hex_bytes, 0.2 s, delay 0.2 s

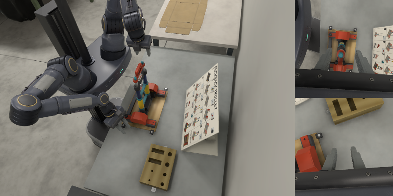R -206 943 505, 40 88 -26, -54 0 -84, 31. L -89 695 803, 8 97 24, 95 0 -30, 53. Base. Camera 1095, -8 80 59, 100 10 0

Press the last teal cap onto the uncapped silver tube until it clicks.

800800800800800800B808928277CE80080080040C800800800
